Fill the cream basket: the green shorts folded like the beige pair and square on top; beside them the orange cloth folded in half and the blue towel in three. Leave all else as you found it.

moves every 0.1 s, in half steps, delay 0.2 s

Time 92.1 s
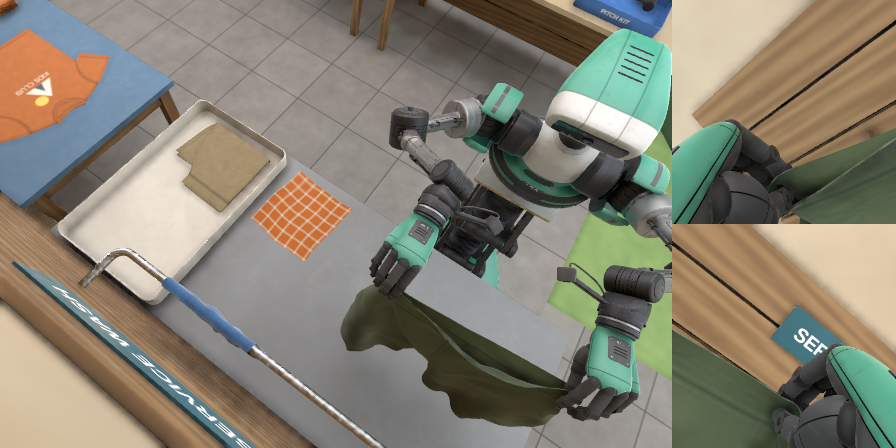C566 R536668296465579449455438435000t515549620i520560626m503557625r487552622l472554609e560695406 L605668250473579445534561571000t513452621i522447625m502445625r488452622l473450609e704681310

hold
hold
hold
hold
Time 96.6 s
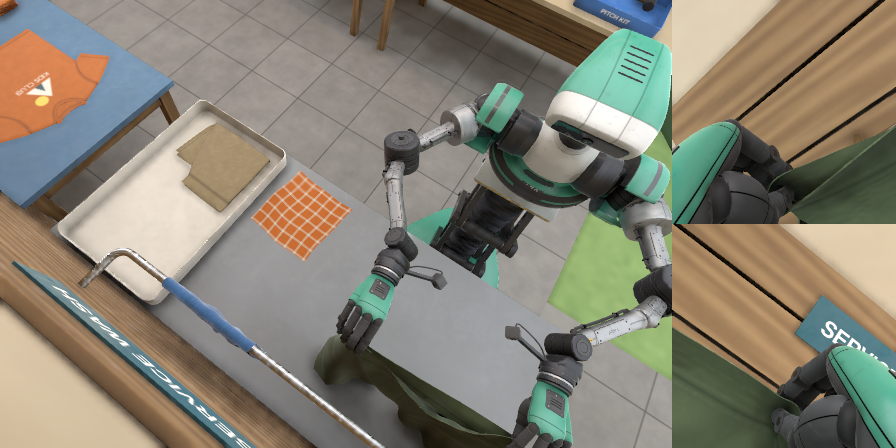C566 R522697276461562432469421446000t516549621i520560626m503556625r487551622l472553609e559714401 L592697230459562434534578553000t513452621i522447625m502445625r488452622l473450609e699699304

R515538529508500493500 L520536525507500496500
R518540530507500496500 L520536525506500495500
R518540530507500496500 L521538527506500495500
R518540532508500493500 L524540530509500495500e531506496
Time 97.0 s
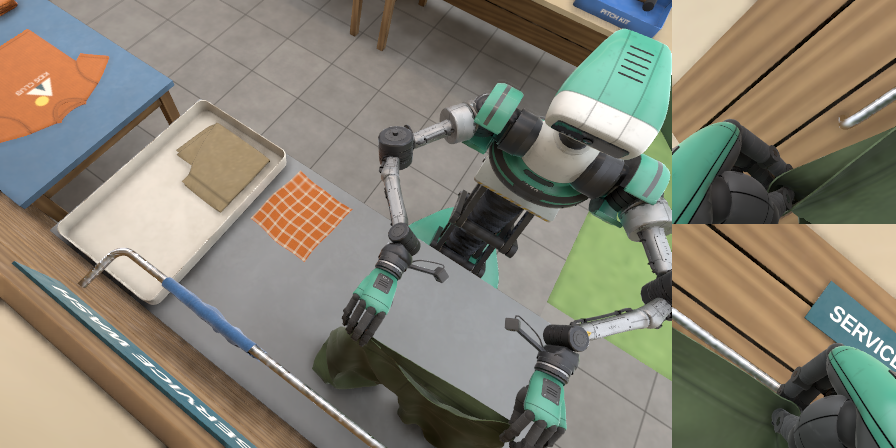C566 R526705282463566435467425443000t516549621i520560626m503556625r487551622l472553609e556717407 L595705235460567437535575556000t513452621i522447625m502445625r488452622l473450609e705702303

R520542535508500493500 L525540531509500495500e533502498
R522542537509500495500 L526540533509500495500e530504498
R522542537509500495500 L526540533506498495500e530510498
R523542538508500493500 L526542533506498495500e528508499
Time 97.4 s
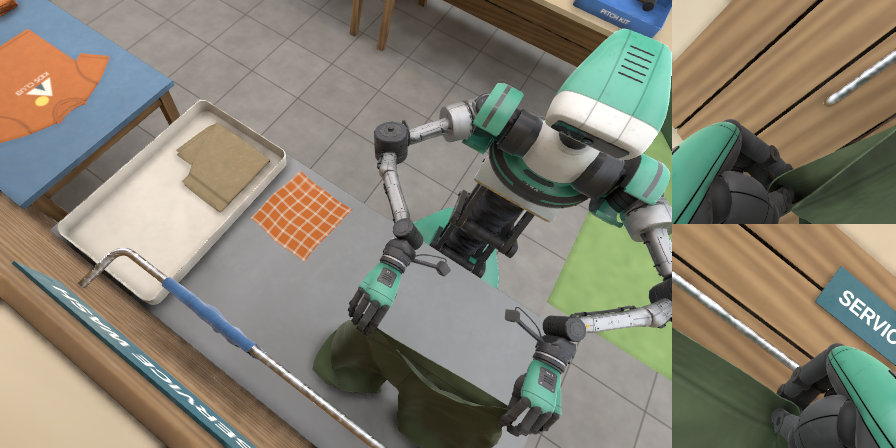C566 R531715289465571439464430438000t516549621i520560626m503556625r487551622l472553609e553721415 L600715242463572441538570561000t513452621i522447625m502445625r488452622l473450609e712704302

R523544538508500493500 L528542534509500495500
R523540538509500495500 L526540536509500495500
R524546540509500495500 L529544536509500495500
R524544540509500495500 L529542536508500493500
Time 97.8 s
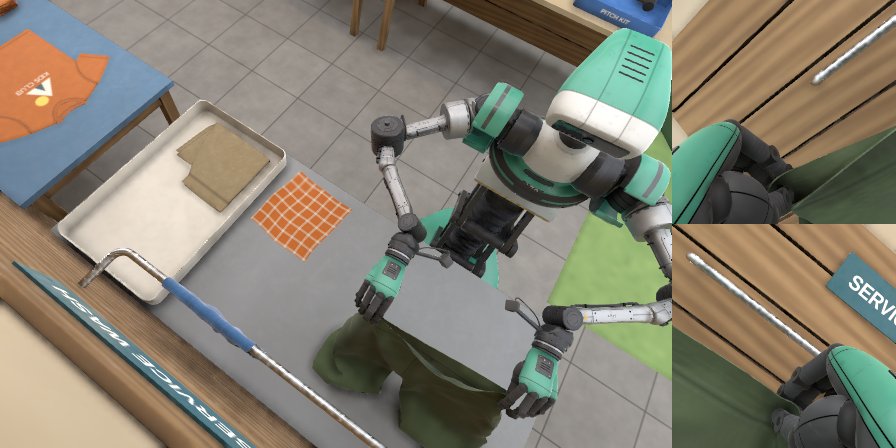C566 R536724296467576443462435435000t516549621i520560626m503556625r487551622l472553609e552724422 L605724250465576445540565564000t513452621i522447625m502445625r488452622l473450609e718706302

R524544540509500495500 L529542536508500493500
R524542540508500493500 L526542536509500495500
R522542540508500493500 L526542536509500495500
R523540538509500495500 L528540534508500493500e521502503
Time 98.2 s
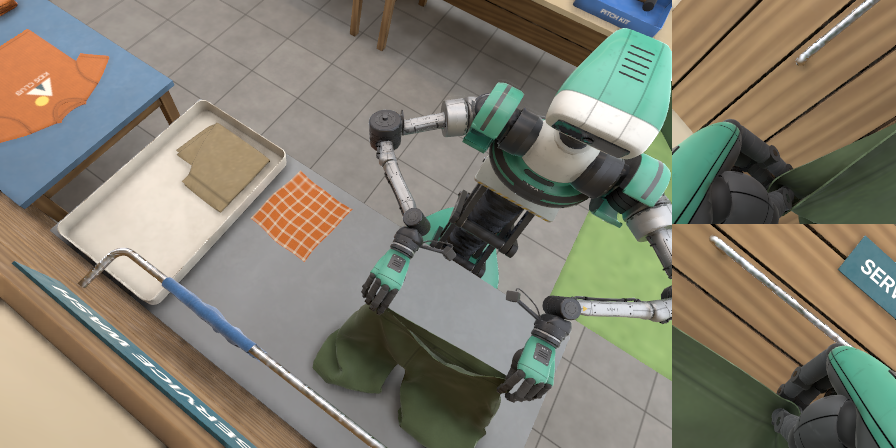C566 R541732303469579447461439432000t516549621i520560626m503556625r487551622l472553609e551725427 L610731256468579448542561567000t513452621i522447625m502445625r488452622l473450609e722708302

R523540538509500495500 L526538533508500493500
R522540537509500495500 L525536531509498495500
R520540535509500495500 L525538531509498495500
R519536534509500495500 L524536530508500493500
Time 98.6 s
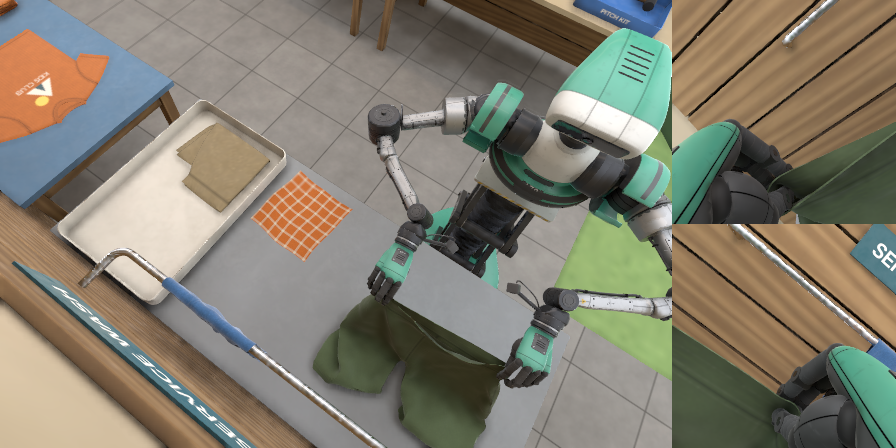C566 R546741311472583452459444428000t516549621i520560626m503556625r487551622l472553609e551727435 L616741265471584454544555571000t513452621i522447625m502445625r488452622l473450609e727710302

R518536532508500493500 L522534528508500493500t507472483
R518534532508500493500 L522534528509500495500
R518536532510500494500 L522536528509500495500
R519538534510500494500 L522536528509500495500
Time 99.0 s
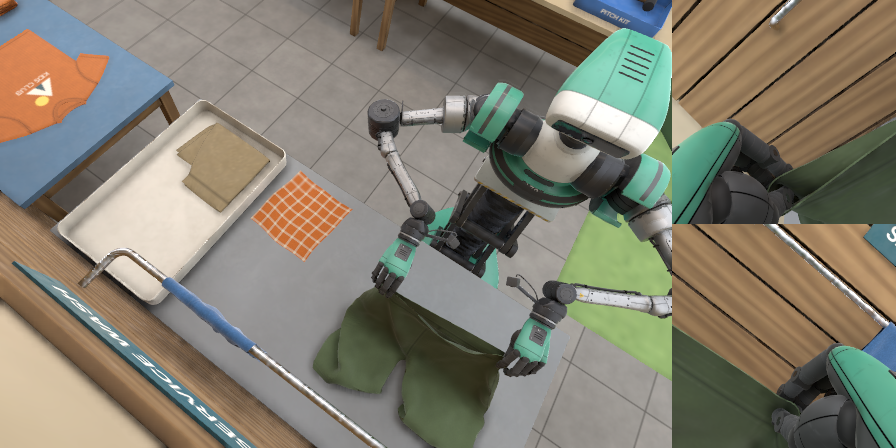C566 R550749318475586456457450425000t516549621i520560626m503556625r487551622l472553609e551728440 L620749271474587458546549574000t513451621i522447625m502445625r488452622l473450609e730712303

R521538533510500494500 L522536528508500493500e513504502
R521538533510500494500 L524538530509500492500e513502502
R521538533510500494500 L524536530510500494500e511504504
R519536534510502494500 L522536528510498494500
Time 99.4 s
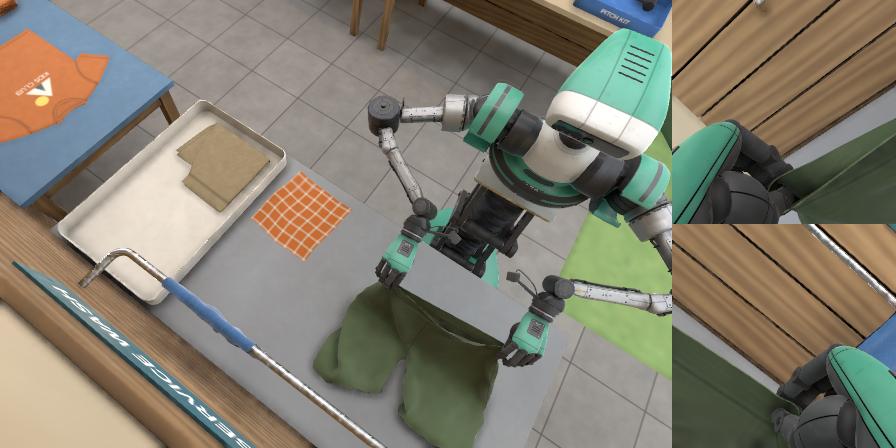C566 R554756323478590462455456422000t516549621i520560626m503556625r487551622l472553609e551728443 L624756277477590463548544576000t513451621i522447625m502445625r488452622l473450609e732714303

R518534532510502494500 L522534528509500495500
R518534530509500495500 L521532524508500493500
R515530527509500495500 L520530523508500493500
R513526523506500495500 L516526518506500495500
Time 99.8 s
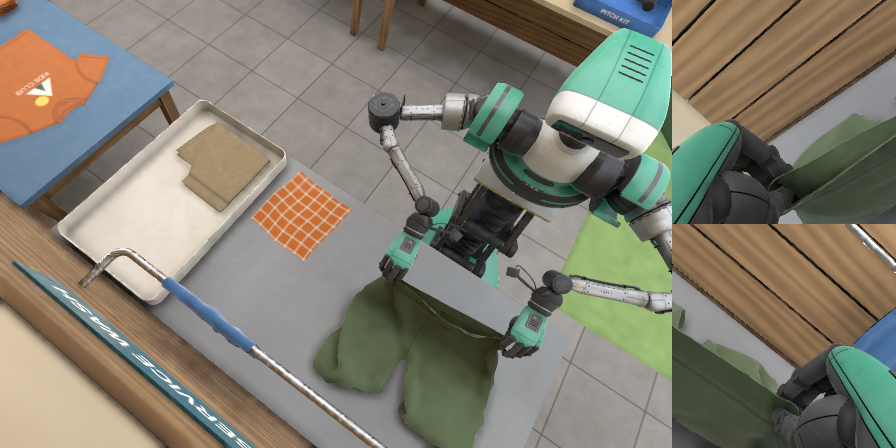C566 R559764330482593468454463419000t516549621i520560627m503556625r487551622l472553609e552728447 L629764283481593469550536579000t513451621i522447625m502445625r488452622l473450609e735715304

R510522520506500495500 L513520515506500498500
R508516515 L511512512
R505510512 L508508506503500497500
R501504507502502499500 L504504502
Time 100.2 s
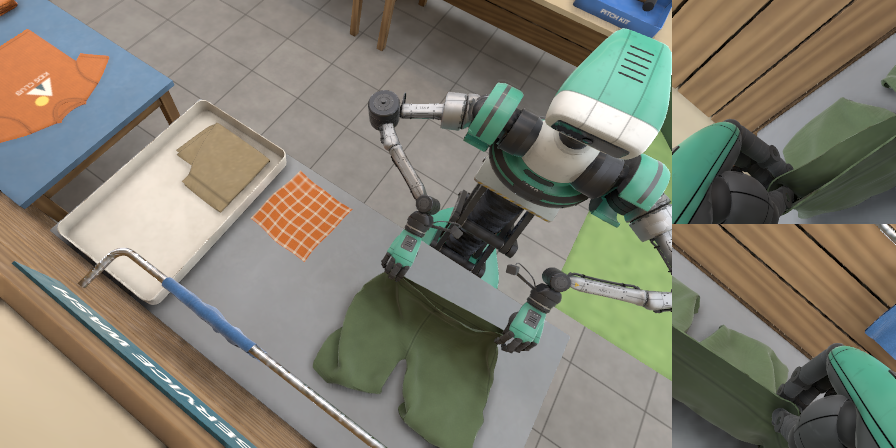C566 R561768334484595472453468418000t516549621i520560627m503556625r487551622l472553609e552728448 L631768287483595473550532580000t513451621i522447625m502445625r488452622l473450609e736717304

L503502500
R498500501502500499500
hold
hold
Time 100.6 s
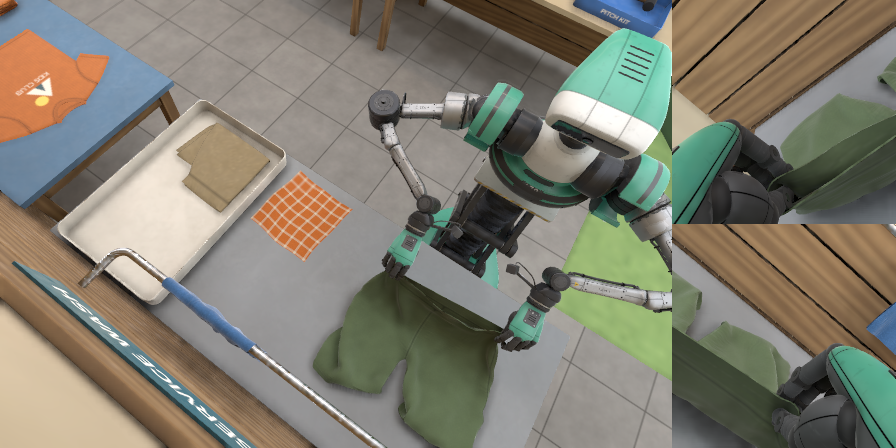C566 R562769334484595472452468418000t516549621i520560627m503556625r487551622l472553609e552729449 L632769288484595474551531580000t513451621i522447625m502445625r488452622l473450609e736717304

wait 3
B499500500
B492500500
B478500500
B462500500
B450500500
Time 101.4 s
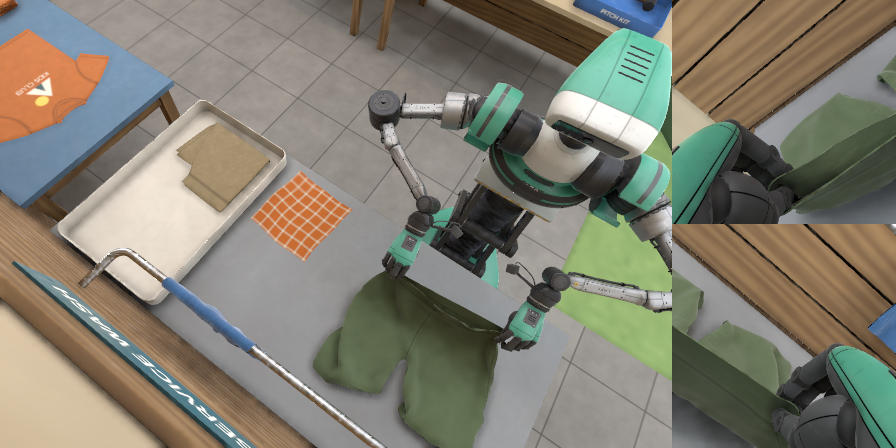C566 R562770335485595473453469417000t516549621i520560627m503556625r487551622l472553609e554729452 L632770288484595474551530581000t513451621i522447625m502445625r488452622l473450609e738717307

B446500500
B449500500
B459500501
R493506495 B474500501
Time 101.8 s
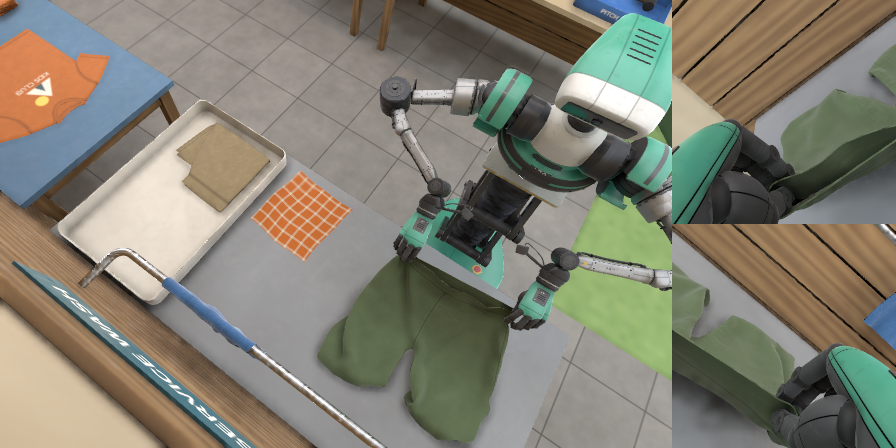C566 R573769351485595473453469418000t516549621i520560627m503556625r487551622l472553609e563729465 L643769304484595474551531580000t513451621i522447625m502445625r488452622l473450609e747717320

hold
hold
hold
hold
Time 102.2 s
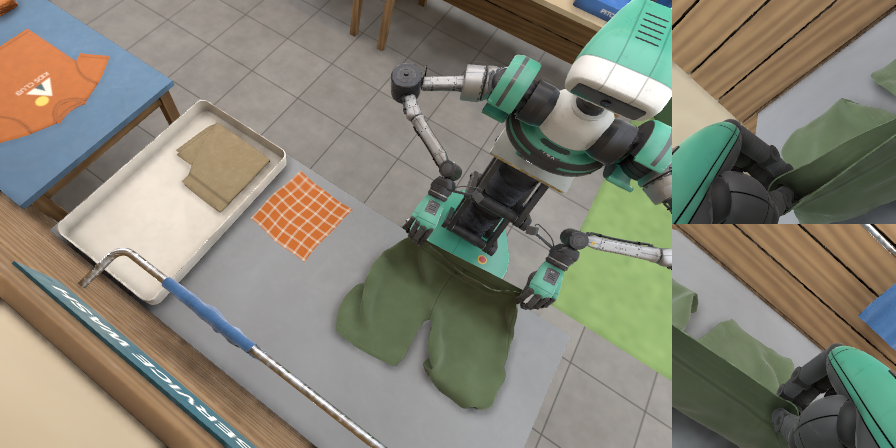C566 R581768362484595472453468418000t516549621i520560627m503556625r487551622l472553609e570729475 L650768315484595473551531580000t513451621i522447625m502445625r488452622l473450609e754717331

hold
hold
hold
hold
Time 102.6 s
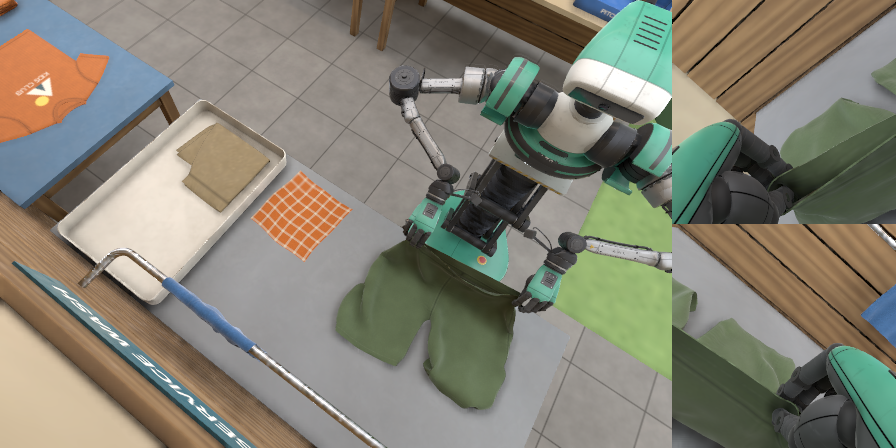C566 R580769360485595473453469418000t516549621i520560627m503556625r487551622l472553609e570729475 L650769314484595474551531581000t513451621i522447625m502445625r488452622l473450609e754717330

hold
hold
R503502503500500500500 L503500503
R504504507502500499500 L505504506502500499500
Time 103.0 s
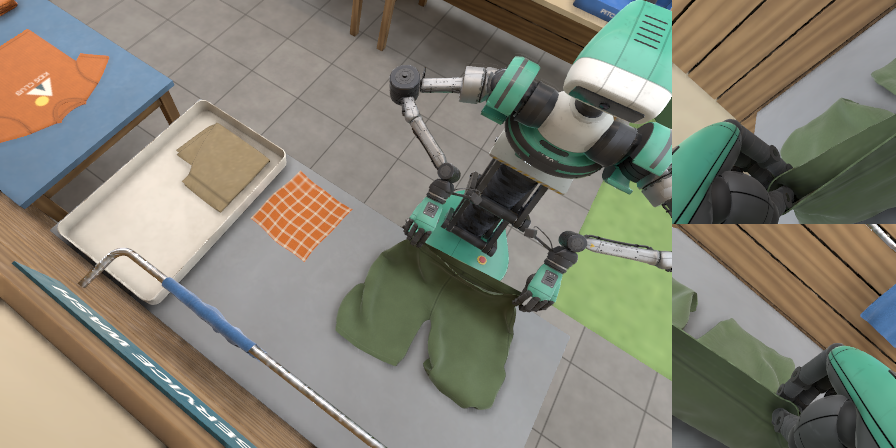C566 R580769360485595473453469417000t516549621i520560627m503556625r487551622l472553609e570729475 L649769314484595474551531581000t513451621i522447625m502445625r488452622l473450609e754717330

R505512512506498498500 L508510509503502497500
R508516515507496496500 L511516512505502496500
R512522519509496495500 L513522515506502498500
R513526523509496495500 L516524518507502496500
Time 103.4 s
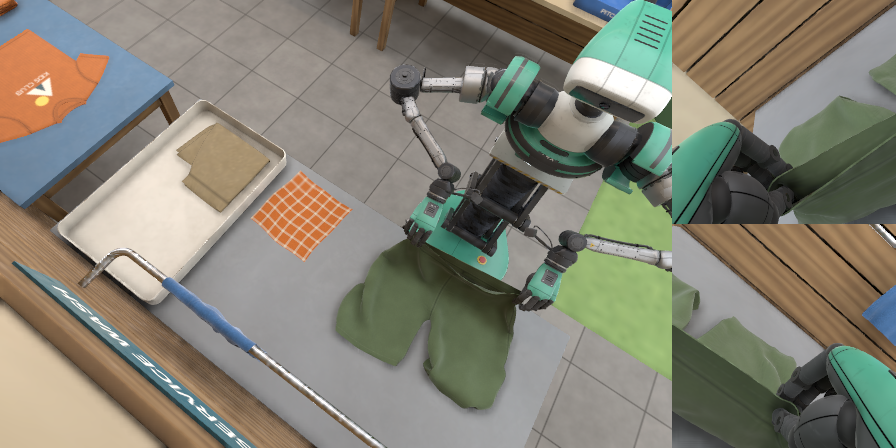C566 R580770361485595474453470417000t516549621i520560627m503556625r487551622l472553609e570729475 L650770315484596475551530581000t513451621i522447625m502445625r488452622l473450609e754717330

R514528525510494494500 L517528520507502496500
R514530525512494495500 L517530520506502495500
R514532525512494495500 L517532520506502495500
R513532523510494494500 L517530520508500493500
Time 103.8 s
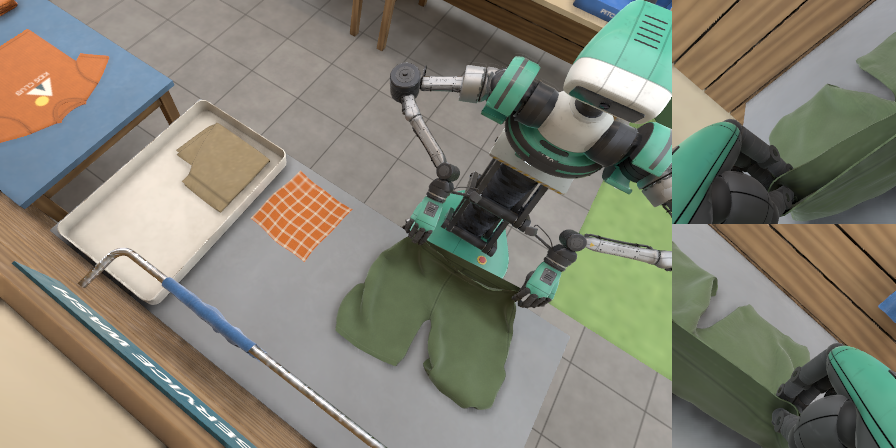C566 R583776366490598480456478413000t516549621i520560627m503556625r487551622l472553609e570728477 L653776319487597480553524581000t513451621i522447625m502445625r488452622l473450609e757719331

R513530523510496494500 L516530518507500496500
R511528522509496495500 L515528517506502498500
R512530519507496496500 L513530515505502496500
R510530518507496496500 L512530514505500496500e500504500
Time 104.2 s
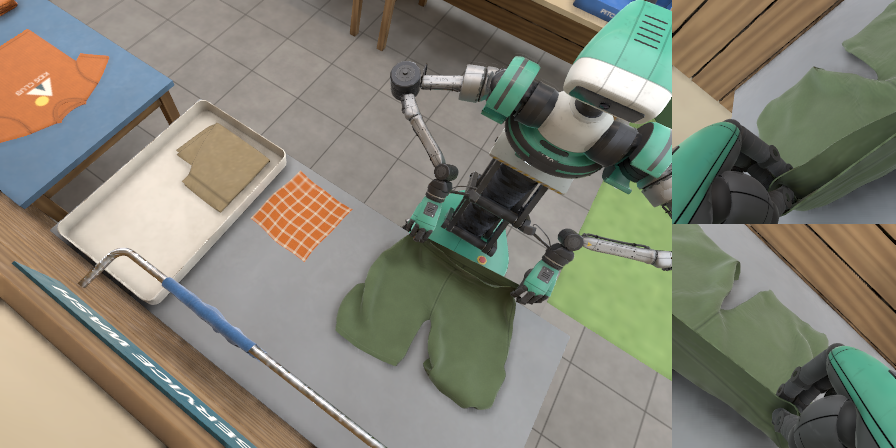C566 R586782370494599487459486410000t516549621i520560627m503556625r487551622l472553609e571728479 L656782324489598485555519582000t513451620i522446625m502445625r488452622l473450609e758721332

R510532518507496496500 L512532514e500504500
R510534520506496498500 L512532514503500497500
R510536520506496498500 L512534514505500496500
R510534518506496498500 L512534514
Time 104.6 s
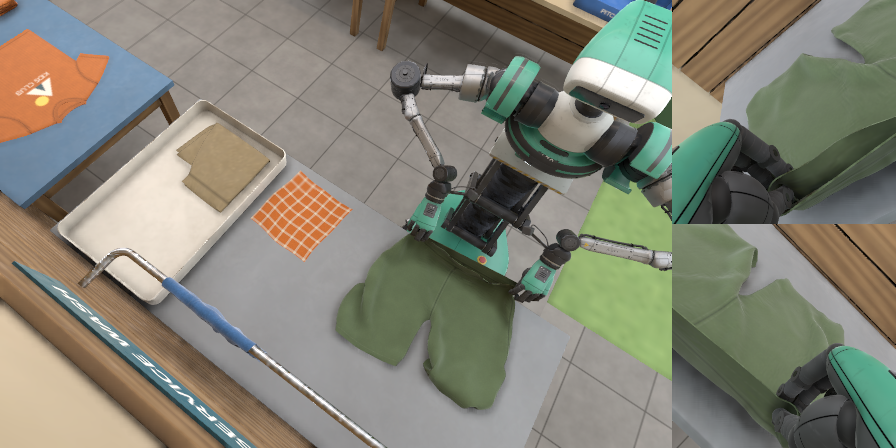C566 R589789374496600491462491408000t516549620i520560627m503556625r487551622l472553609e571729480 L659789327491599487555516582000t513451620i522446625m502445625r488452622l473450609e758723332

R509534516506498498500 L512534514503500497500
R509532516506498498500 L511532512503500497500
R508530515506498498500 L508528509
R506524513506498498500 L507522508502500499500
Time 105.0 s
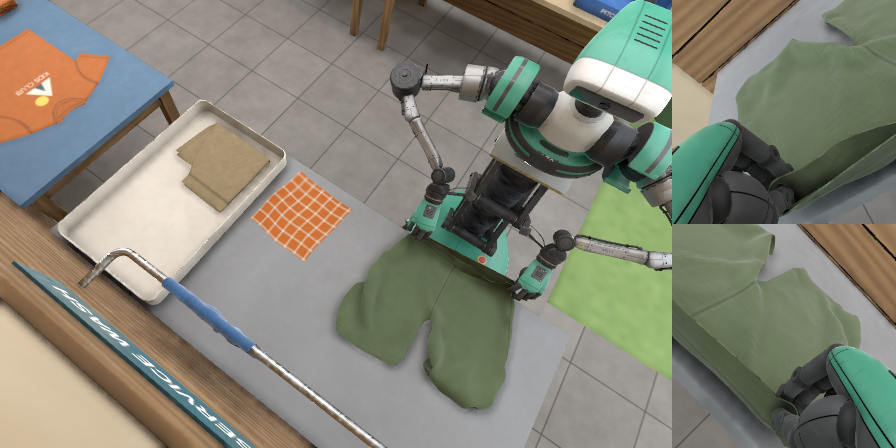C566 R591795377497600494464494407000t516549620i520560627m503556625r487551622l472553609e572730480 L660795329493599490555513582000t513451620i522446625m502445625r488452622l473450609e758725332

R504518510 L505518506
R504510507 L505512503502500499500
R502506506
hold
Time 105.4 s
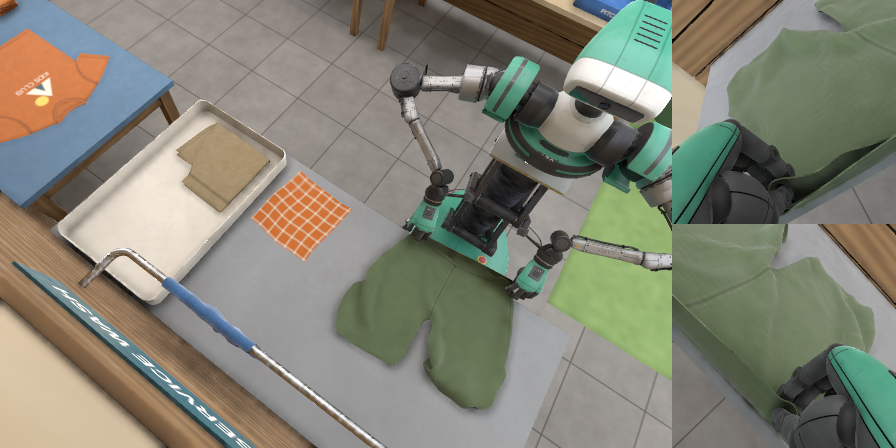C566 R592800379499600498465497406000t516549620i520560627m503556625r487551622l472553609e572732481 L662800331494599491555511582000t513451620i522446625m502445625r488452622l473450609e757727332

hold
hold
R500500503502498499500t504524486i499475490m501491496 L502502499t506476486i497519491m503511495r500499500l500499500
Rt502510495i500484494m501495498r500503500l500503500 Lt504490495i498510495m502506497r500496500l499496500
Rt499494502i500493498m501499500r500506500l500506500 Lt502506502i498500499m501500499r500492500l499493500
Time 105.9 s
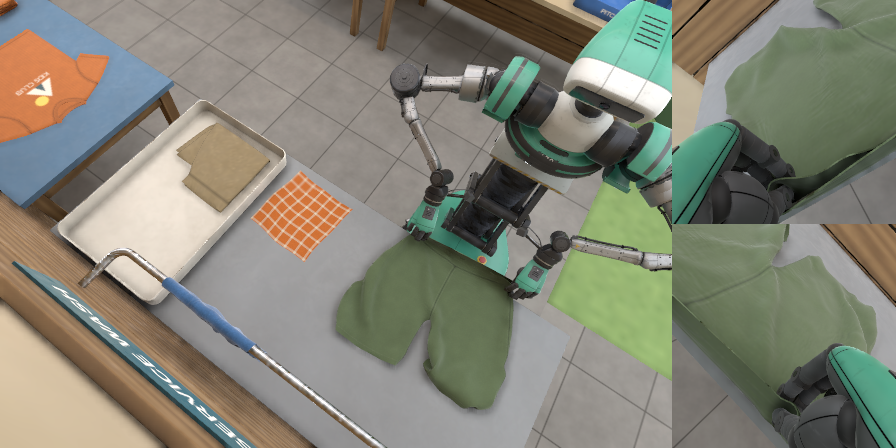C566 R592801379499600498465497406000t516549620i521560627m503556625r487551622l472553609e572732481 L662801332494599491555511583000t513451620i522446625m502445625r488452622l473450609e757727332

Rt498488504i499497499m501501501r500506500l500506500 Lt501513504i499496500m500498500r500492500l501494500
Rt498487504i499497498 Lt502515504i498497500l500494500
Rt498490502i499498498m500501500 Lt501511503i499499500
Rt499491501i499502500m500503500r500503500l500504500 Lt501510501i500497500m500497500r500496500l500495500
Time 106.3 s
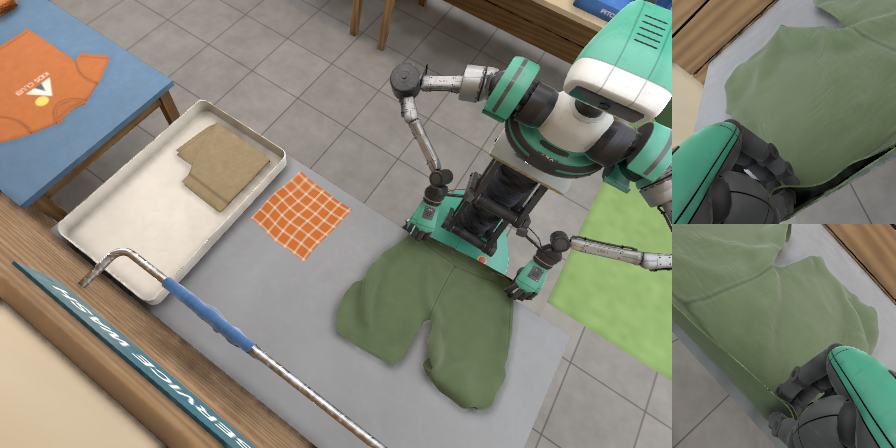C566 R592801379499600498466498406003t516540624i521558626m504557626r487557622l472559609e572732481 L662801332494599491555510583002t515460623i521443625m504443625r488444622l473443609e757727332

Rt500497500i500503501 L500498500t500505500
Rt500501500m500502500 Lt499500500
Rr500501500 Lt499497500
Rt500499500i500504500m500503500r500504500l500503500 Lt499500500i500497500m500497500r500497500l500497500
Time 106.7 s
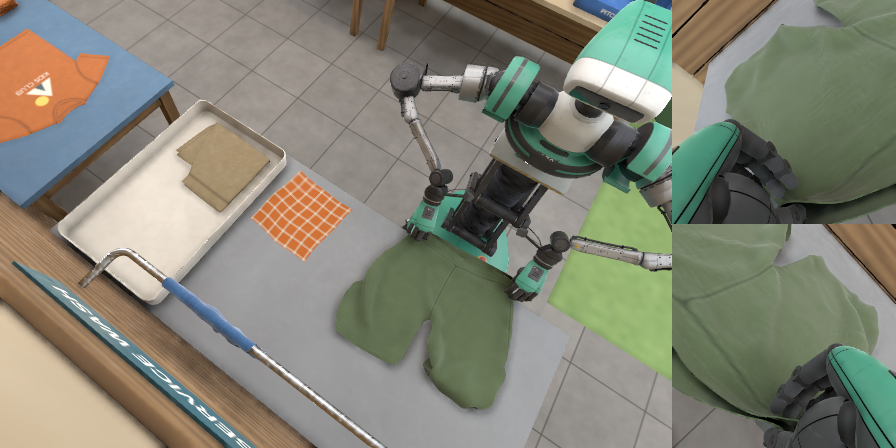C566 R592801380499600498466498406013t514531625i521559625m504559626r487560622l472562609e572732481 L662801331494599491555510583015t516470625i521441625m504441625r488440622l473438609e757727333

L499498498t500501499
hold
hold
hold
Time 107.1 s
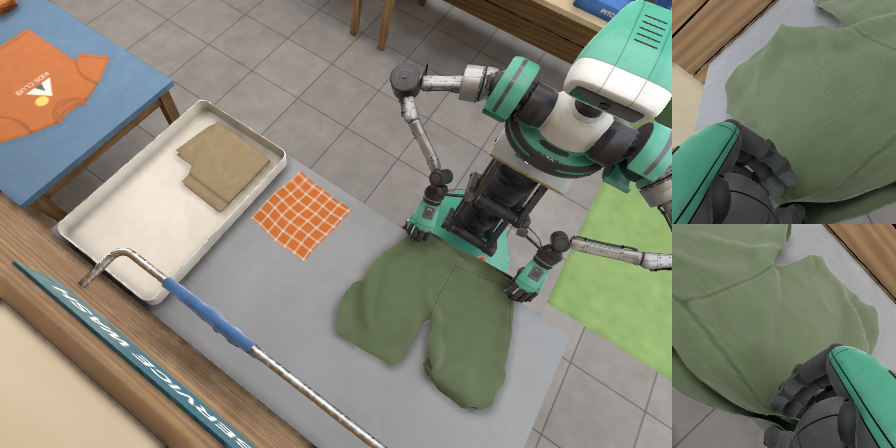C566 R592801380499600498466498406017t515531625i521563626m504563626r487563622l472565609e572732481 L662801331494599491555510583017t515469624i521438625m504437625r488437622l473435609e757727332

hold
Lt499500500
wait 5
Lt500499501
hold
hold
hold
Lt500500499
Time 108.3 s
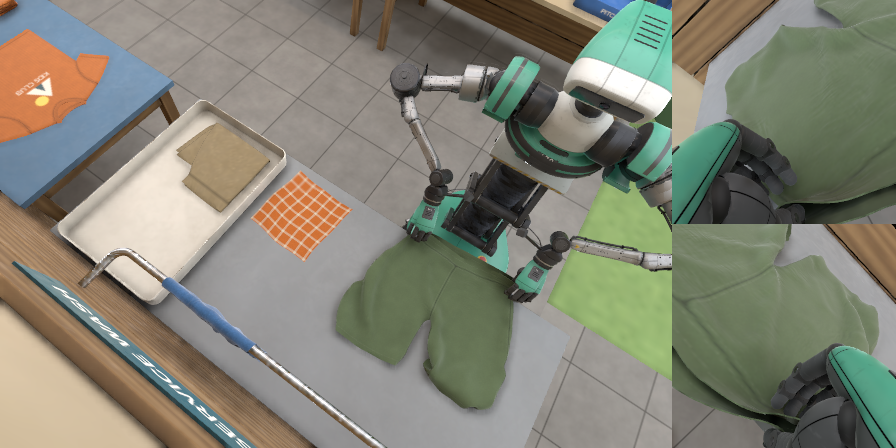C566 R592801380499600498466498406017t515531625i521563626m504563626r487564622l472566609e572732481 L662801331494599491555510583017t515469625i521437625m504437626r488436622l473435609e757727332

hold
hold
Lt500501500
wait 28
Lt499500501
hold
R500498500t500497500i500503500m500503500r500503500l501503500 Lt499503500i500497500m500497500r500497500l500497500
Lt500503499
Rl500502500
hold
hold
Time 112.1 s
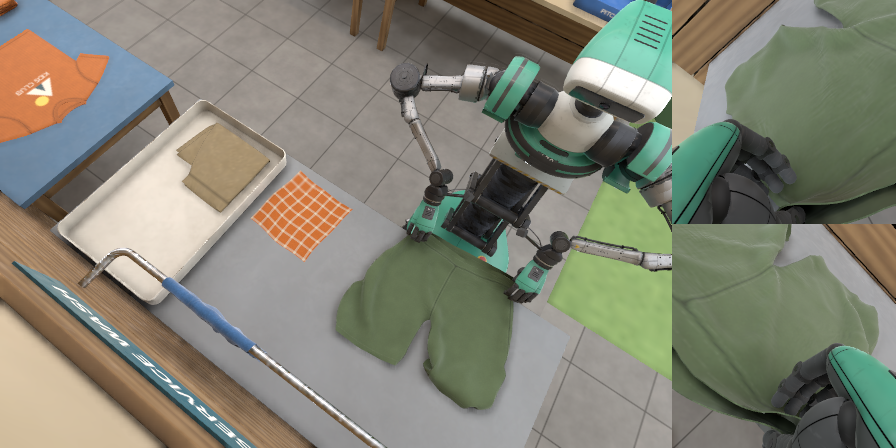C566 R592801380499600498466498406022t514529625i521565626m504565626r487566622l473568609e572731481 L662801331494599491555510583022t514472625i521435625m504435626r488434622l473432609e757727332

hold
hold
hold
Lt501500500
hold
hold
hold
Lt499500500
hold
hold
hold
Lt500499500
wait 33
Rt501497500i500503500m500503500r500503500l500503500 Lt500503500i500497500m500497500r500497500l500497500
R500498500 L500498500
hold
Lt499502500
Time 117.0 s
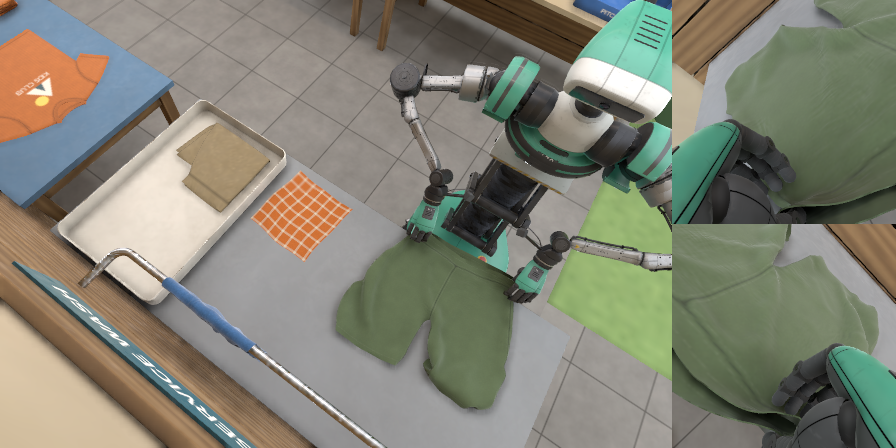C566 R592801380499600498466498406025t515527625i521567626m504567626r487568622l472569609e572731481 L662801331494599491555510583024t515473624i521434625m504433626r488433622l473431609e757727332

hold
hold
hold
hold
hold
hold
Lt500499500
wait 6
Lt500501501
hold
hold
Lt500500499
hold
hold
hold
hold
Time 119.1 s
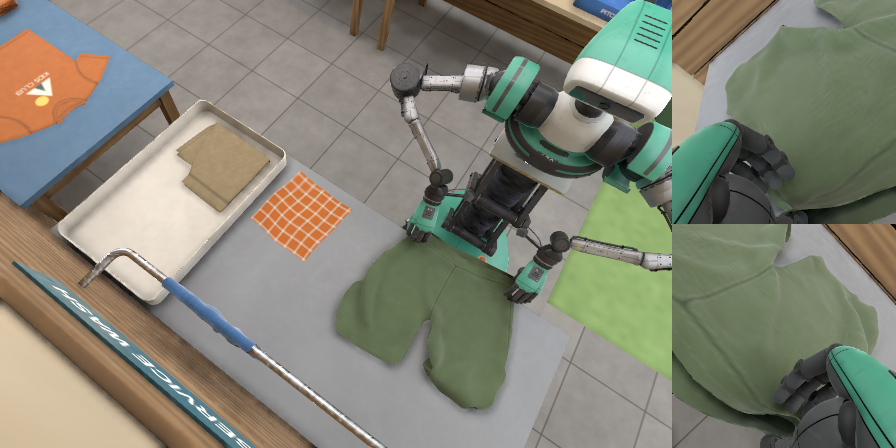C566 R592800379499600498466498406029t515525625i521569626m504569626r487570622l472571609e572731481 L662800331494599491555510583029t515476624i521431625m504431626r487431622l473429609e757727332

hold
hold
Lt499499501
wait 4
Lt500501499
hold
hold
hold
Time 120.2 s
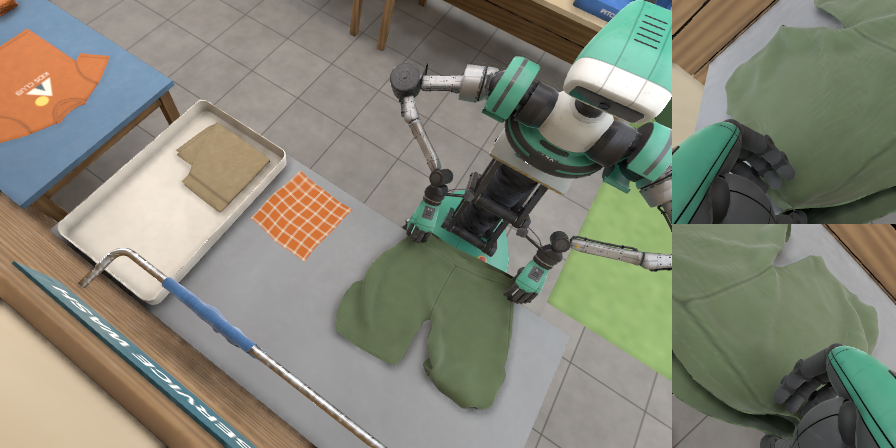C566 R592800379499600498466498406029t515525625i521569626m504569626r487570622l472571609e572731481 L662800331494599491555510583029t515475625i521431625m504431626r487431622l473429609e757727332

hold
hold
hold
Lt500499501
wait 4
Lt500501499
hold
hold
hold
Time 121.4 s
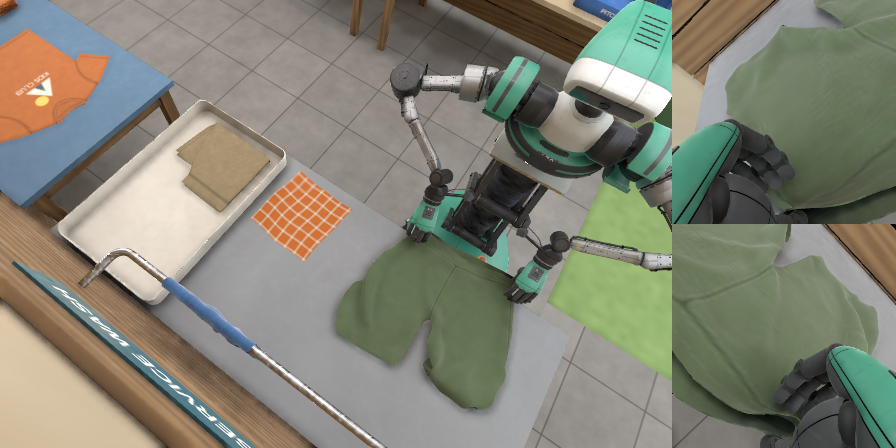C566 R592800379499600498466498406029t515525625i521569626m504569626r487570622l472571609e572731481 L662800331494599491555510583029t515475625i521431625m504431626r487431622l473429609e757727332

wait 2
R500496500t500499500i500501500m500501500r500501500l500501500 L500496500t500501501i500499500m500499500r500499500l500498500
R501492502 L500492500
R501488502t500498500i500502500m500503500r500502500l500502500 L501488502t500503500i500498500m500498500r500498500l500498500
R501482502 L504482505i500498500
R501476502t500497500i500502500m500503500r500502500l500503500 L505476506t500503500i500497500m501497500r500497500l500498500
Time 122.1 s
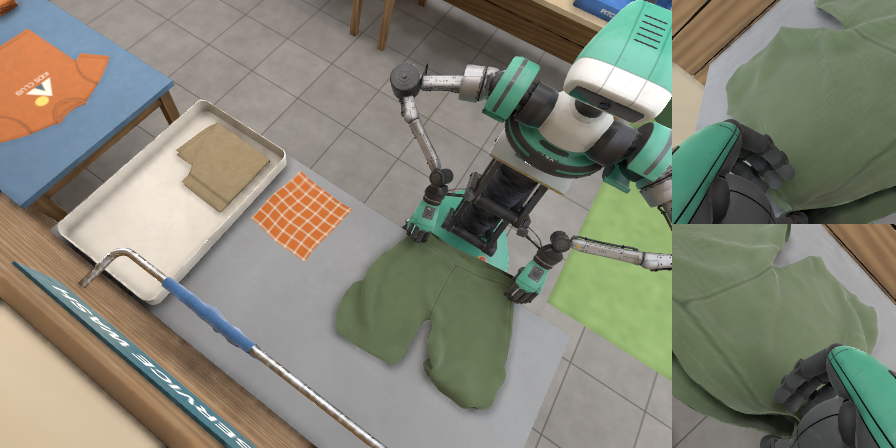C566 R592800380499600498466498406031t515524625i521570626m504570626r487571622l472572609e572731481 L662799331494599491555510583031t515477625i521430625m503430626r487430622l473427609e758727332

R501470502 L505470506e506484500
R501468502t500497500i500502500m500502500r500502500l500503500 L502468506t500502500i500498500m500497500r500498500l500497500e507482499
R500468503 L502468506e506484500
R500468503t500498500i500503500m500502500r500503500l500502500 L504468505t499502500i500498500m500498500r500498500l500497500
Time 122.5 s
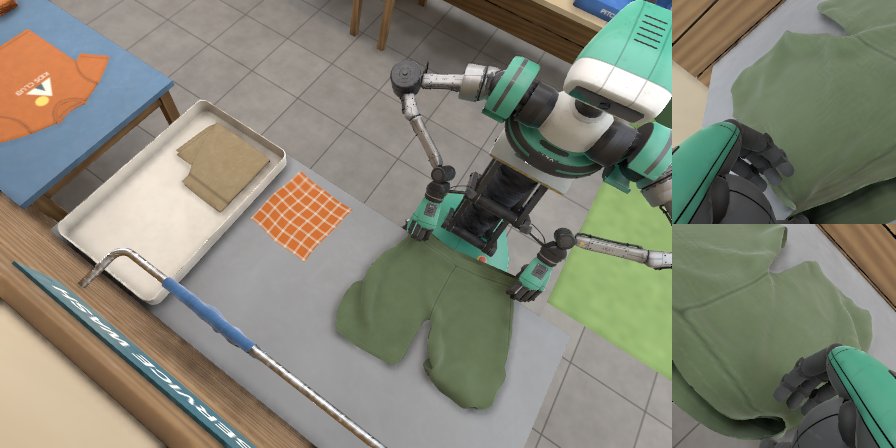C566 R593795380499600498466498406036t515522625i521572626m504573626r487573622l472575609e572729482 L663795332494599491555511583037t515480625i521428625m504428626r487427622l473426609e759725333

R501470502 L504468505
R499468498t500498500i500502500m500502500l500502500 L502468499t500502500i500498500m500498500r500498500
R495468497 L500468494500502500500l500499500
R488466495500502500500t500498500i500501500m500502500r500501500l500502500 L501466486502504499500i500498500m500498500r500498500l500499500
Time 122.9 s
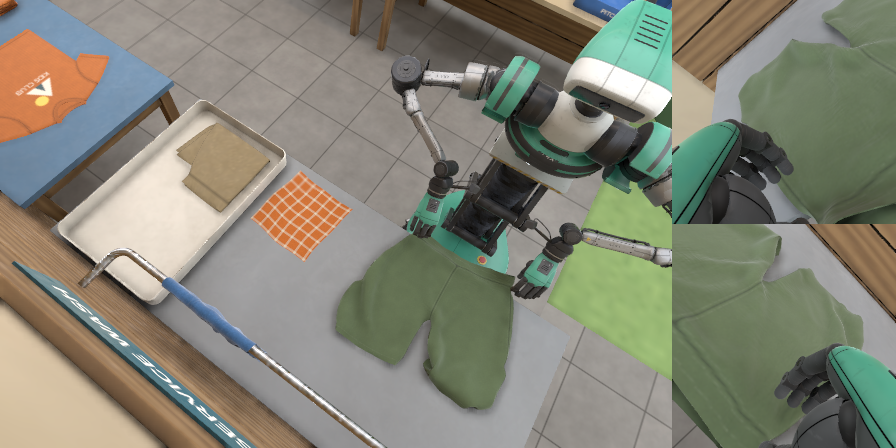C566 R593788380499600498466498406041t515519625i521575626m504575626r487576622l472577609e572727483 L663788333494599491555510583042t515482625i521425625m504425626r487425622l472422609e761722333

R481464493 L504464478502504499500t500501500l500499500
R475462493502502499500t500498499i500502499r500502500 L508462469502504499500t500502500i500498500r500498500l500498500
R472460490 L508460464503506497500
R468460488503502500500t500498500i500502500m500501500r500502500l500502500 L507460462503506497500t500502500i500498500m500498500r500498500l500498500
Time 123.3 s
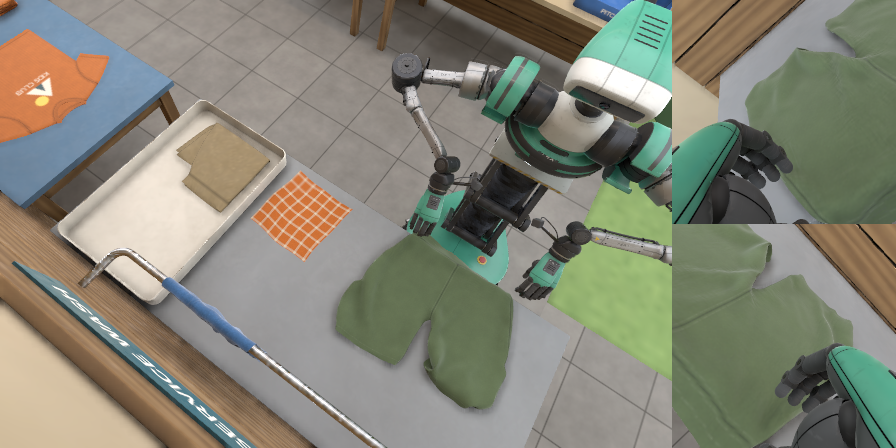C566 R591782379499600498465498406044t515518625i521576626m504577626r487577622l472579609e571725484 L664781330494600492557510582045t515483625i521423625m504423626r487423622l472421609e763719334

R468462488 L507464462503506497500i500499500
R470468490502502499500t500498500i500502500m500502499r500502500 L507468462503506497500t500502500i500499500l500498500
R472472490i500501500 L507470465t500501500i500499500r500499500l500499500
R479478492500502500500t500498500i500502500m500502500r500502500l501502500 L506476473502504499500t500502500i500498500m500499500r500498500l500499500
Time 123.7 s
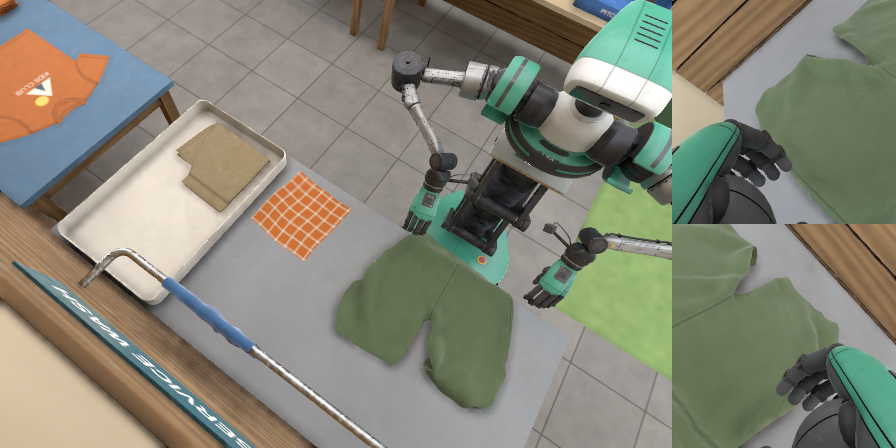C566 R584773377500600500464500407048t515515625i521578625m504578626r487579622l472581609e571723483 L665773323496600494560507579048t515485625i521422625m504421626r487421622l472419609e768716336

R485484495i500501500 L503484482t500501500l500499500
R492490497 L502490490
hold
hold
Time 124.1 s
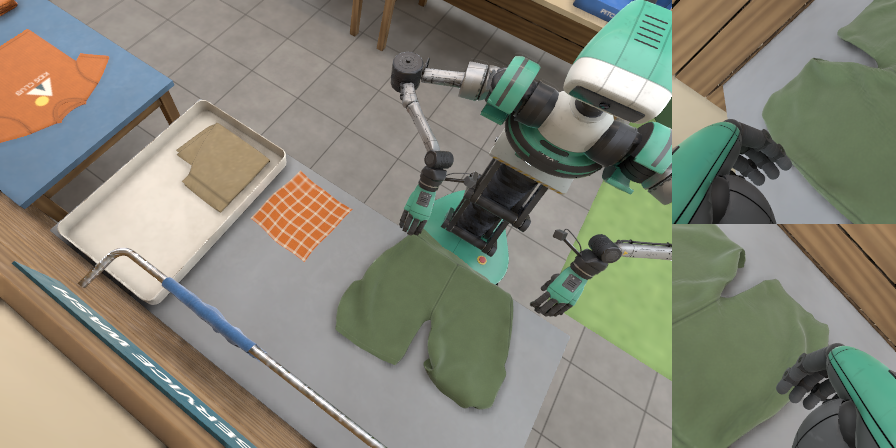C566 R579768375501600500463500407052t514513625i521580625m504580625r487581622l473583609e571722482 L666768316497600496563505578051t515486625i521420625m504420626r487419622l472417609e770714337

L500500500
R500500500
hold
hold
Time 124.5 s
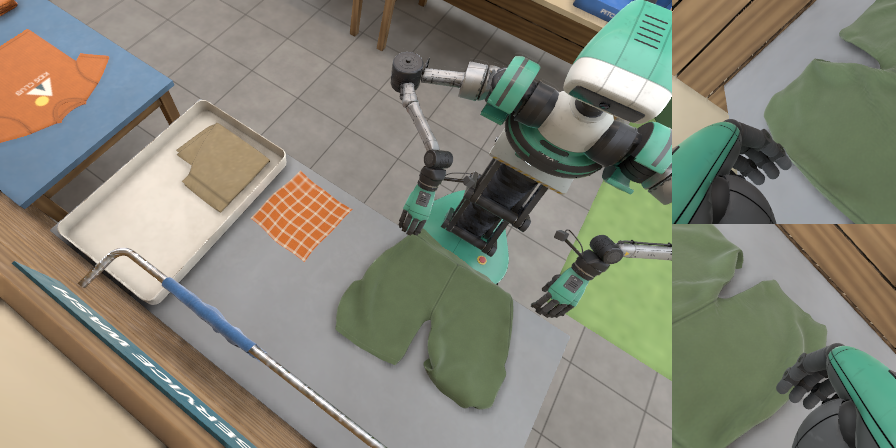C566 R579768375500600500463500407052t514513625i521580625m504580625r487581622l473583609e571722482 L666768316497600496563505578052t515486625i521420625m504420626r487419622l472417609e770714337

R499500498 L499500498
hold
L500500500
hold
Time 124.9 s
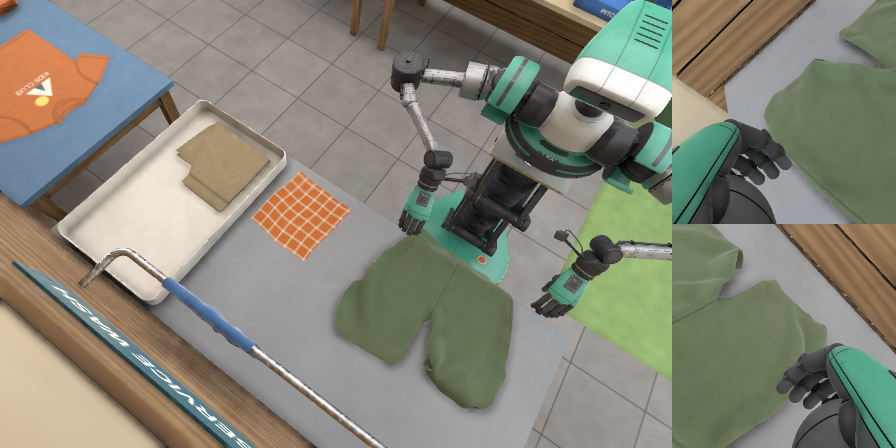C566 R579768375500600500463500407052t514513625i521580625m504580625r487581622l473583609e570723481 L666768316497600496563505578052t515486625i521420625m504420626r487419622l472417609e770714337

hold
hold
L500500500
B504504498
B512511494
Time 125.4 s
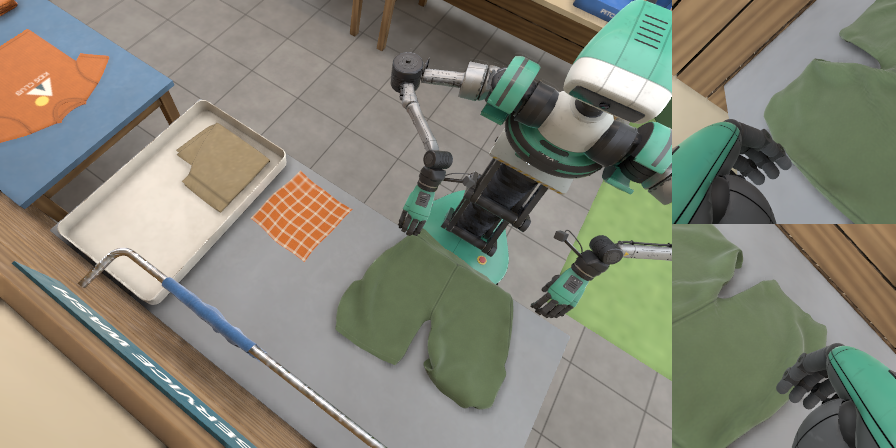C566 R579768375500600500463500407052t514513625i521580625m504580625r487581622l473583609e570723481 L666768316497600496563505578052t515486625i521420625m504420626r487419622l472417609e770714337

B520519488
R502502490503500500500 B528526484
R501502492 B534532482
B538536480
